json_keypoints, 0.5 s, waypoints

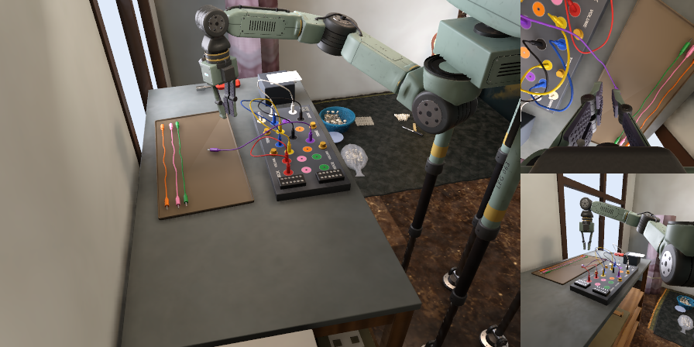R 739 -224 153, -4 7 -100, 86 50 1, 15. Base. Camera 782 781 728, -10 -77 -63, -98 17 -5
{"arm": {"points": [743.8, -232.9, 272.2, 724.3, -232.8, 152.5, 754.3, -215.2, 152.7]}, "base": [0.0, 0.0, 0.000]}

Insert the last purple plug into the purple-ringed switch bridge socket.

{"arm": {"points": [770.3, -229.0, 171.9, 760.9, -243.7, 51.9, 779.7, -214.4, 51.9]}, "base": [0.1, 0.0, 0.000]}
